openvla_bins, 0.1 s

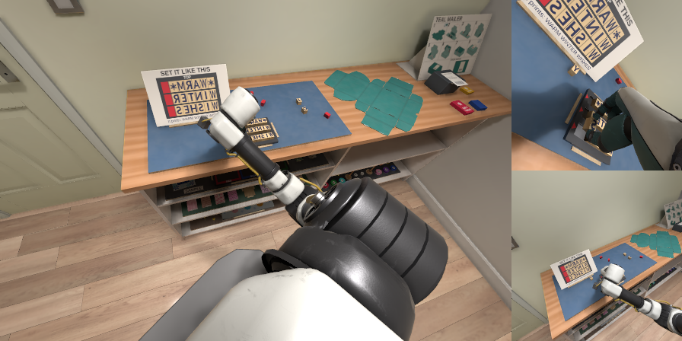R -40 -134 692, 18 49 85, -25 -82 52, 8, tips 15 31 124, 16 64 125, 7 45 63, -10 42 56, -22 42 51. Base. Head -47 52. Camera 567, 7 -55 -83

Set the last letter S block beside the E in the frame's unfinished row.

131 129 128 128 127 126 0 128 128 128 128 128 128 128 128 128 128 128 128 128 128 128 128 128 128 128 128
